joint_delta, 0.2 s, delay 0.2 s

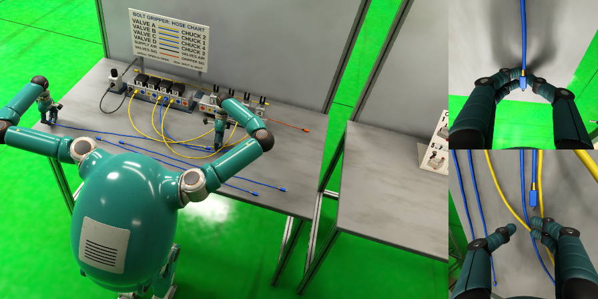R joints 130 73 -89 99 120 -99 46, 464 -217 40, -32 -4 -95, 94 13 -33, 23, tips 0 -20 145, 12 19 146, -12 19 147. L joints 137 131 -104 102 95 -93 2, 344 603 22, 0 6 -100, -100 -6 0, 6, tips 0 12 144, 12 -9 146, -12 -12 146. Torso joints 322. Base. Camera -707 -496 1293, 67 14 -73, 29 -95 8

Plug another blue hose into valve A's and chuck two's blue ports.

R483499497506488516499500t500500500i500500500m500500500 L500500500500500500500494t500482491i500514494m500516493 B500500500
